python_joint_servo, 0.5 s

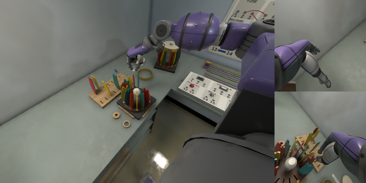R joints 95 83 -83 105 103 -46 -24, 467 -334 218, 7 5 -100, 78 63 8, 2, tips 15 35 124, 16 59 125, 6 44 65, -10 41 59. L joints 100 65 -46 119 76 -100 45, 447 271 412, 0 0 -100, -100 0 0, 96, tips 15 12 123, 21 -106 124, 4 -106 125, -13 -107 122. Torso joints 490. Base. Head -41 49. Camera 112 -51 559, 49 -42 -76, -65 -76 0
right.servo_j([1.663, 1.455, -1.447, 1.832, 1.798, -0.796, -0.425])
right.gripper.move(0.002)
right.move_thumb(0.015, 0.035, 0.124)
right.move_index(0.016, 0.059, 0.125)
right.move_middle(0.006, 0.044, 0.065)
right.move_ring(-0.010, 0.041, 0.059)
left.servo_j([1.747, 1.142, -0.799, 2.072, 1.323, -1.740, 0.787])
left.gripper.move(0.096)
left.move_thumb(0.015, 0.012, 0.123)
left.move_index(0.021, -0.106, 0.124)
left.move_middle(0.004, -0.106, 0.125)
left.move_ring(-0.013, -0.107, 0.122)
torso.move(0.490)
base.move(0.000, 0.000, 0.000)
head.move(-0.711, 0.863)

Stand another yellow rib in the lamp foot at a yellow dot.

right.servo_j([1.740, 0.976, -1.432, 1.419, 2.014, -1.165, -0.983])
right.move_thumb(0.015, 0.034, 0.124)
right.move_index(0.016, 0.060, 0.125)
right.move_middle(0.007, 0.044, 0.074)
right.move_ring(-0.010, 0.040, 0.065)
